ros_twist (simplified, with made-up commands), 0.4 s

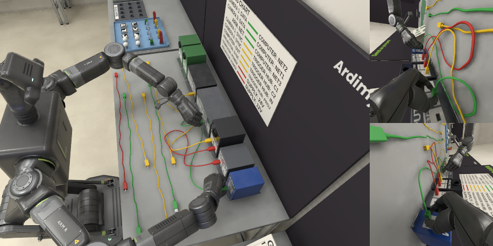R 660 -305 932, 70 3 -72, -2 100 2, 3, tips 17 35 124, 16 60 125, 7 45 63, -10 43 56, -22 42 50. L 662 32 932, 70 -5 -71, 2 100 -5, 4, tips 16 -33 124, 16 -60 125, 6 -45 63, -10 -43 56, -21 -41 51. Base. Camera 430 -623 1777, 15 61 -78, 97 -23 0

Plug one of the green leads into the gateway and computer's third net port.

right_twist: {linear: {x: 0.006, y: 0.001, z: 0.000}, angular: {x: 0.00, y: 0.00, z: 0.00}}
right_gripper: {position: 0.000}
right_thumb: {thumb_x: 0.000, thumb_y: 0.000, thumb_z: 0.000}
right_index: {index_x: 0.000, index_y: 0.000, index_z: 0.000}
right_middle: {middle_x: 0.000, middle_y: 0.000, middle_z: 0.000}
right_ring: {ring_x: 0.000, ring_y: 0.000, ring_z: 0.000}
right_little: {little_x: 0.000, little_y: 0.000, little_z: 0.000}
left_twist: {linear: {x: 0.007, y: 0.000, z: -0.001}, angular: {x: 0.00, y: 0.00, z: 0.00}}
left_gripper: {position: 0.000}
left_thumb: {thumb_x: 0.000, thumb_y: -0.005, thumb_z: -0.001}
left_index: {index_x: 0.000, index_y: 0.006, index_z: -0.003}
left_middle: {middle_x: 0.000, middle_y: 0.000, middle_z: 0.000}
left_ring: {ring_x: 0.000, ring_y: 0.000, ring_z: 0.000}
left_little: {little_x: 0.000, little_y: 0.000, little_z: 0.000}
cmd_vel: {linear: {x: 0.000, y: 0.000}, angular: {z: 0.000}}
